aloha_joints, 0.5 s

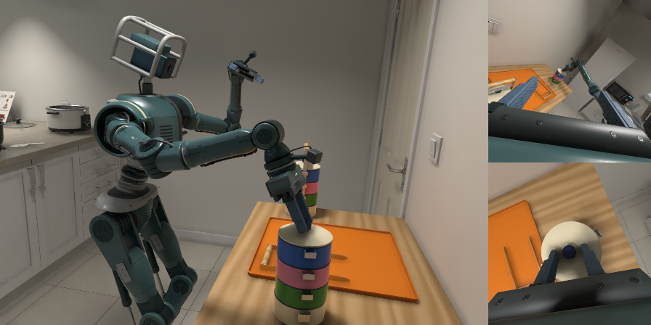R joints 81 46 -50 47 -120 82 3, 650 -507 228, 45 -8 -89, -16 -99 0, 42. L joints 62 51 6 119 -69 79 26, 362 207 532, 45 -89 -13, -81 -46 37, 110. Torso joints 429. Base. Camera 669 -1280 544, -20 95 -24, 98 21 5
[1.081, 0.887, 0.104, 2.069, -1.205, 1.374, 0.447, 1.00, 1.416, 0.811, -0.874, 0.828, -2.096, 1.435, 0.052, 0.38, 0.429, 0.000, 0.000, 0.000]

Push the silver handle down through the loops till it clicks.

[1.082, 0.887, 0.103, 2.069, -1.206, 1.374, 0.447, 1.00, 1.555, 0.777, -0.885, 0.781, -2.096, 1.545, -0.019, 0.26, 0.429, 0.000, 0.000, 0.000]
